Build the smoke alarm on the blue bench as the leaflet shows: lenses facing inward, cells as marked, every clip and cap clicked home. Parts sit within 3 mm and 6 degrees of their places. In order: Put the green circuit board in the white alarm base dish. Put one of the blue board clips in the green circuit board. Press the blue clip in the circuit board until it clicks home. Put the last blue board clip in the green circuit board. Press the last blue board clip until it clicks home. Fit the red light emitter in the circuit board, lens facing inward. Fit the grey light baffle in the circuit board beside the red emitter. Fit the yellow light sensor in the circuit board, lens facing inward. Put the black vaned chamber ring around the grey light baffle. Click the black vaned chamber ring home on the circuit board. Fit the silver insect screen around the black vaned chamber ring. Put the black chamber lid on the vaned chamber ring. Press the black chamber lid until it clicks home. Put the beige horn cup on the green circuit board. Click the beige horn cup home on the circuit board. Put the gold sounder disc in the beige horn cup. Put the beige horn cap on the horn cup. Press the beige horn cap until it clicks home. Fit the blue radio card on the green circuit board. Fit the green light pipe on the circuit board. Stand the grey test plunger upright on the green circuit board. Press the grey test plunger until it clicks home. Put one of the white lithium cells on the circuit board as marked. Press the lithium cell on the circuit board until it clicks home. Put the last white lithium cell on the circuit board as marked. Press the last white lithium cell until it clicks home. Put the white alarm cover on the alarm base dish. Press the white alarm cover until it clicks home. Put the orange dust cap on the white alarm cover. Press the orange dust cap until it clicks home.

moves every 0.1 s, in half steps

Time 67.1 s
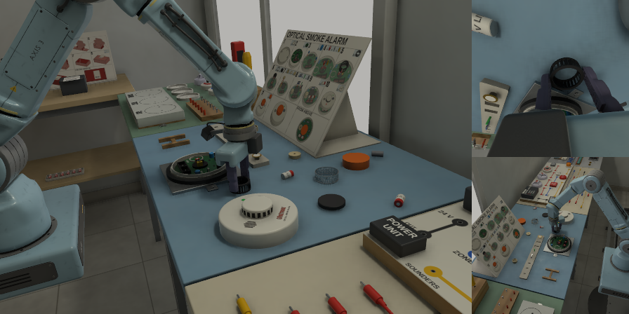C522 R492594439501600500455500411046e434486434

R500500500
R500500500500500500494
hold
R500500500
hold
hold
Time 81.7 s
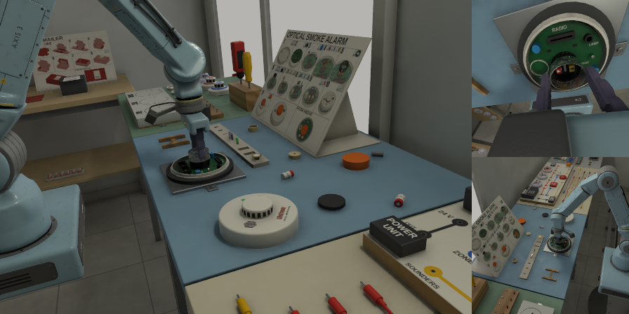C522 R466585467501600500532500405049e416475439

R500512500
R500516500
R498520499
R500516500
R500512500
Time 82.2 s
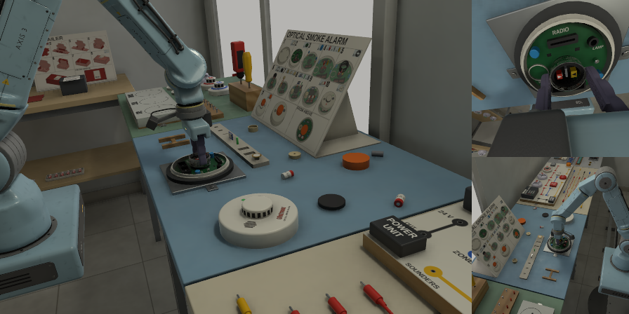C522 R466588466501600500532500405049e418476440

R500512500
R500512500502498501500
hold
hold
hold
R500504500500500500510
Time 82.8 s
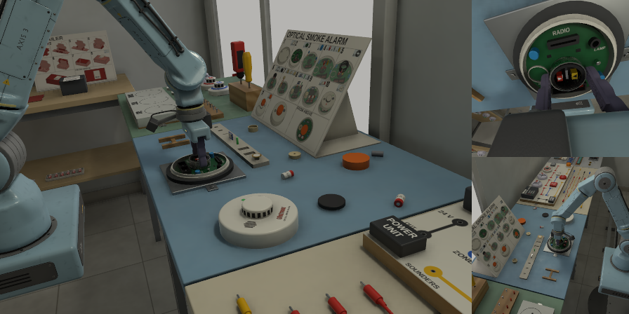C522 R466589466501600500532500405049e419476440

R500504500500500500505
hold
hold
R502488501
R503470500
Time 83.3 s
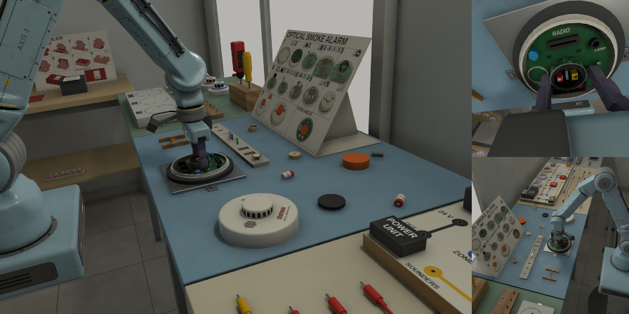C522 R466589466501600500532500405054e419476440

R519462487500500500504
R548466463
R572478444
R577492437
R580502437
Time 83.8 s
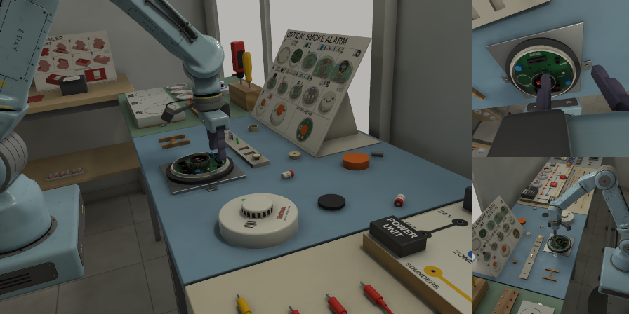C522 R479582456501600500532499405058e421477434

R583506436
R584506435
R581506435500502500500
R580506437
R580506437
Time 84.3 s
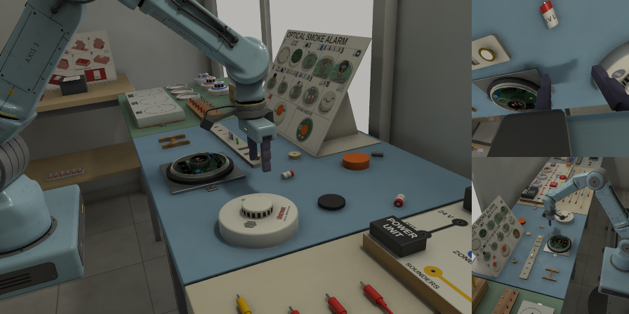C522 R501583438501600500532500405058e435486426

R580504437
R581504435
R579506438
R576510441
R563512449
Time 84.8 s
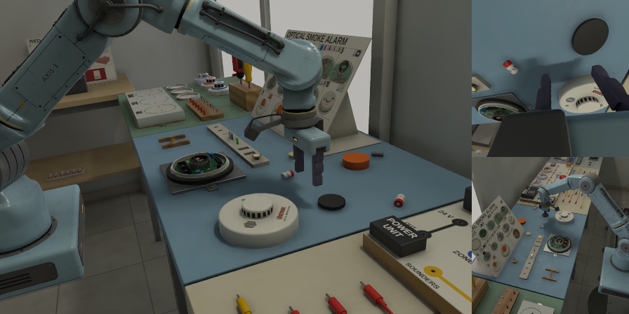C522 R523585421500600499532499405058e448501419

R550518462
R532520476
R517522487
R506518495
R503512500
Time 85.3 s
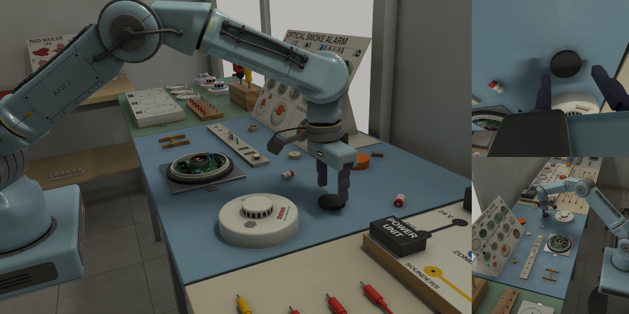C522 R530590415501600499532499405058e454509416

hold
hold
hold
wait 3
R500510500500502500500
R500520500
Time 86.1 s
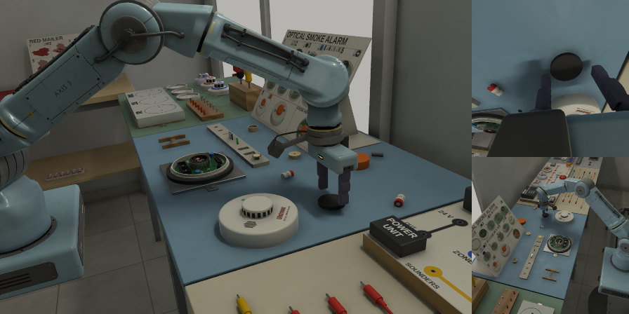C522 R530592415501600499531499405058e454510416

R499524502
R497522500
R500514497
hold
hold
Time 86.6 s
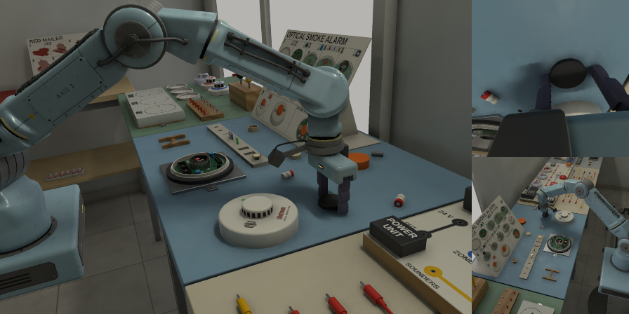C522 R530596415501600499531499405058e455512416

R500500500500500500488
hold
hold
hold
hold
hold
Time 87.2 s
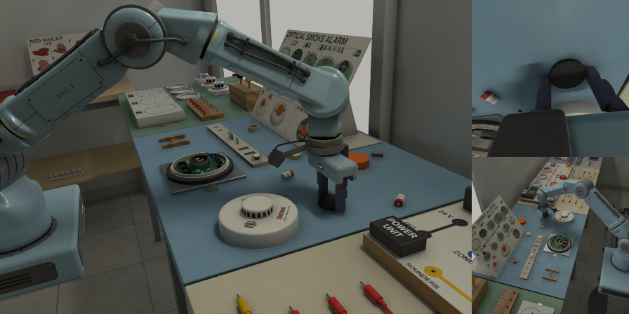C522 R530596415501600499531499405049e455512416

R500500500500500500496
hold
hold
R499478502
R493454507e485476497
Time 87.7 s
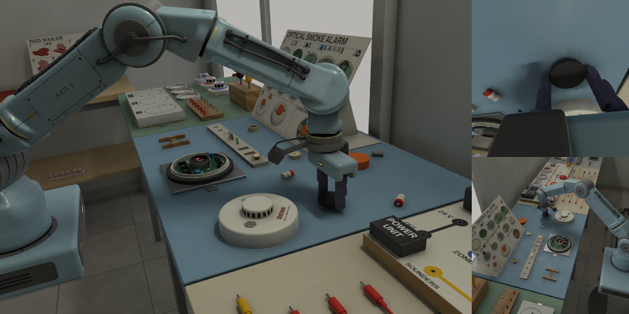C522 R530593415501600499531499405049e455511416

R472438522
R449442540
R430458556
R420478563
R416490565
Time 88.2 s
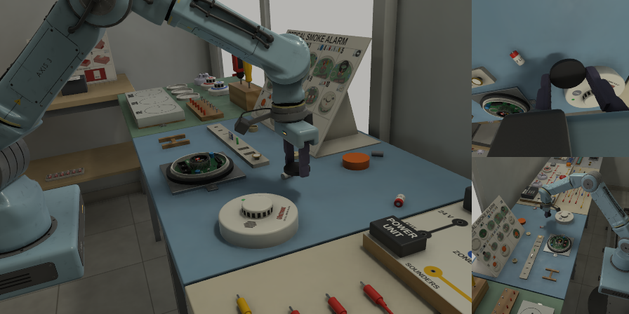C522 R514582428501600500530499405049e443495420

R415492567500498500500
R417494564
R419496565500498503500
R419494565
R416494565
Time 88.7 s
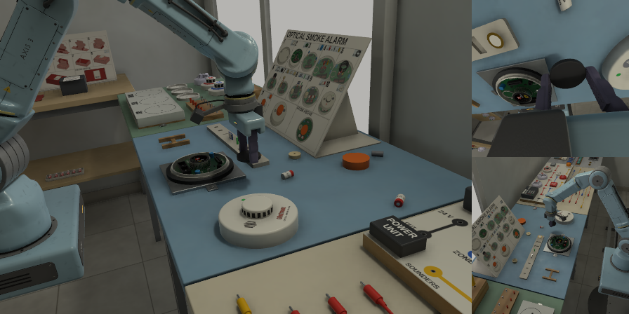C522 R492580446501600500532500405049e429482428

R416494565
R417496564
R421496562500498500500
R425498560
R438504549
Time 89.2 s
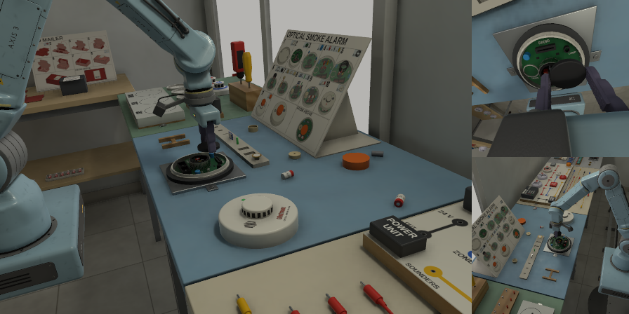C522 R470580463501600500532500405049e416474436

R454512536
R474518519
R490520507
R498516503
R502510501
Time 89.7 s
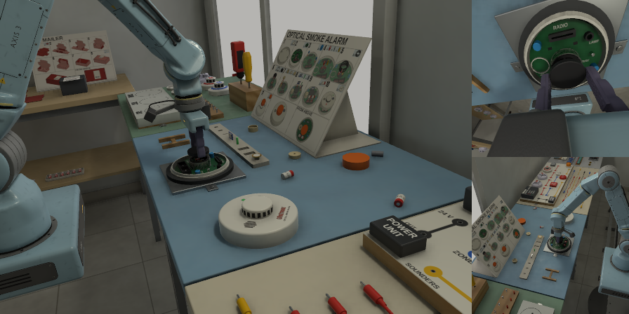C522 R465584467500600500532500405049e415474439

hold
R500500500
hold
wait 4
R501508498
R500516497
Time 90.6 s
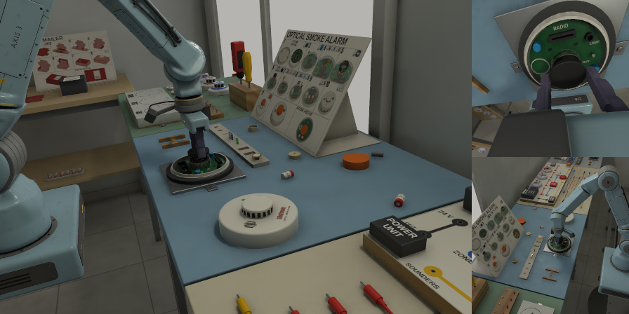C522 R465585467501600500532500405049e416475439

R500516497
R500510500
R500506500
hold
R500502500
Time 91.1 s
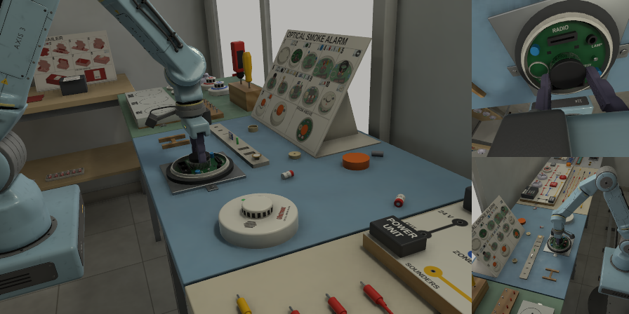C522 R465587466501600500532500405049e417476439

hold
R500502500499500502510
R500502500499500502506
hold
hold
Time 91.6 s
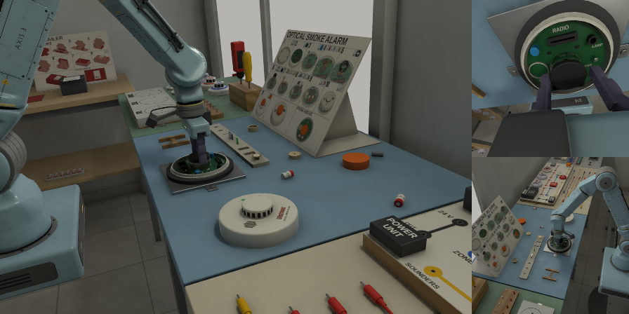C522 R465587466500600499532499405055e418476440

hold
R499492502
R499480502
R501480496
R504490488
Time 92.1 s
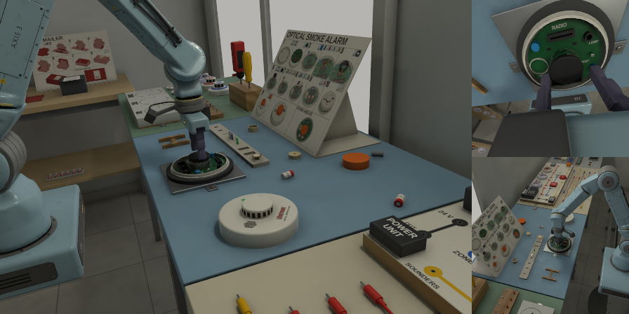C522 R465584466500600499532499405055e416475439

R511498474501502498500
R515500459501504498500
R510504465
R506508485
R501514498
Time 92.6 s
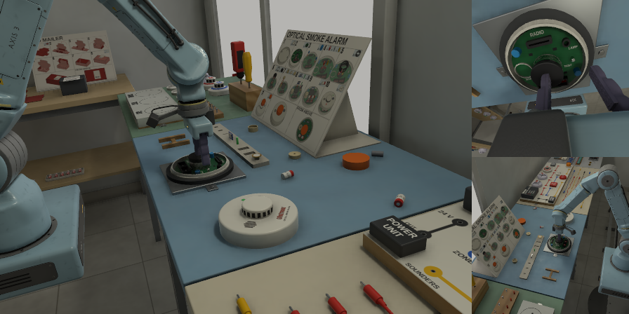C522 R468585459501600500531500405055e417475436

R500518500
R500524500
R500532500
R500532500
hold
hold
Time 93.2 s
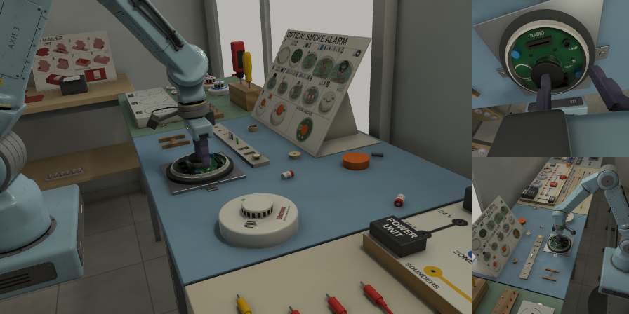C522 R468586459501600501531500405055e417475436

R500512500
R502492504499500502482
R514474532
R528464564
R537478586498500499500
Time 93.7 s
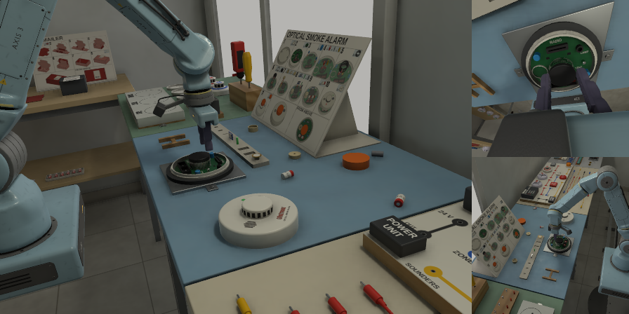C522 R472580468501600500531500405037e417475438

R542496589
R544506593
R544508593e545540544
R542508592
R543508595
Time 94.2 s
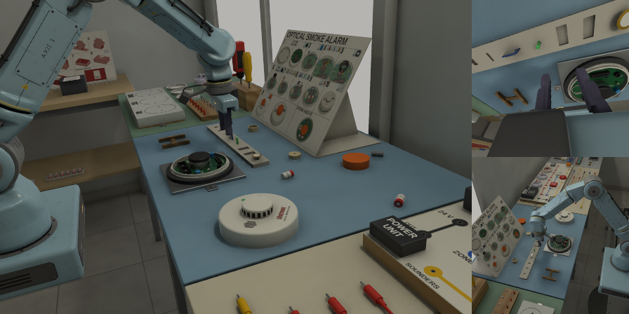C522 R484582493501600500531499405037e428485451

R543508595
R542508592
R544508593
R544508593
R542510589
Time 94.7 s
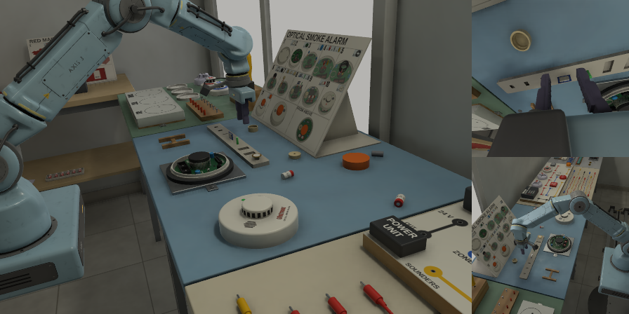C522 R495584519501600499531499405037e437501467

R539512582
R531518567
R521520547
R513522527
R507520510
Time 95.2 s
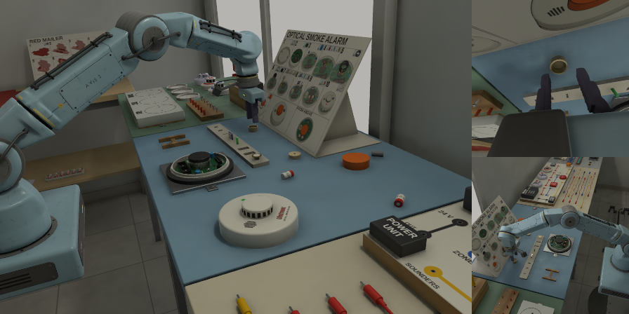C522 R502589532501600499531499405037e442517479

R502514501
R500508500
hold
hold
hold
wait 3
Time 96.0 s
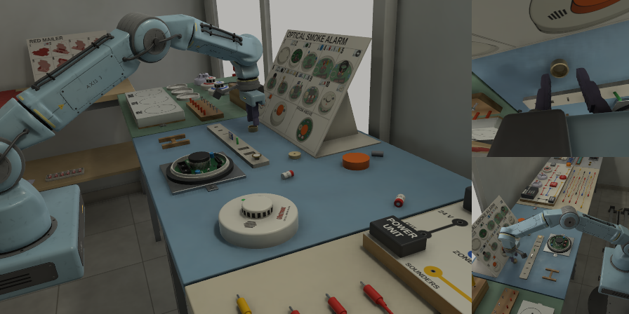C522 R502590532501600500531499405037e442518480

R499510502
R497520500
R497524500
R500520500
R500514500
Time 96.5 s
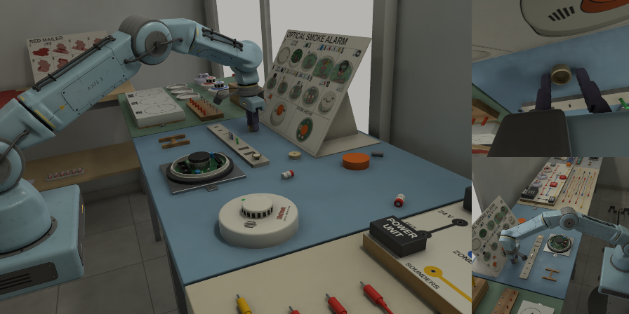C522 R501595532501600500531499405037e443520480

R501506498
R501500498
R500500500500500500488
hold
R500500500
